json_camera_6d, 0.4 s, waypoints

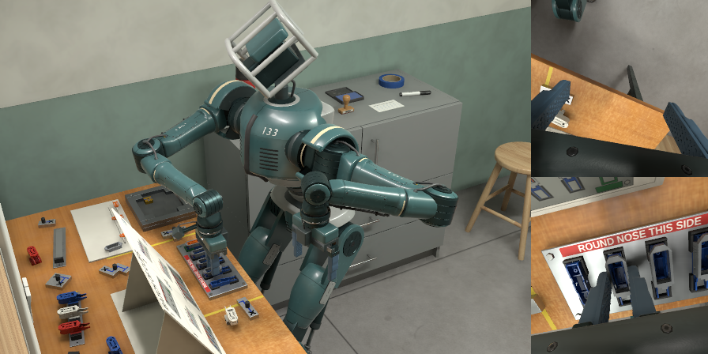R -143 247 1781, 2 86 51, -44 -45 77, 21. L 117 205 1562, 2 86 50, 62 38 -68, 110. Base. Camera 1942, -2 -86 -50
{"right": {"position": [-0.143, 0.247, 1.781], "rotation": [-0.897, 0.244, -0.370, -0.442, -0.452, 0.774], "gripper": 0.021}, "left": {"position": [0.117, 0.205, 1.562], "rotation": [0.781, -0.330, 0.530, 0.624, 0.379, -0.683], "gripper": 0.110}, "base": [0.000, 0.000, 0.000]}

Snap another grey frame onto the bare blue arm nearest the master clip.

{"right": {"position": [-0.143, 0.257, 1.789], "rotation": [-0.900, 0.239, -0.363, -0.434, -0.448, 0.781], "gripper": 0.011}, "left": {"position": [0.117, 0.205, 1.562], "rotation": [0.781, -0.330, 0.530, 0.624, 0.379, -0.683], "gripper": 0.110}, "base": [0.000, 0.000, 0.000]}
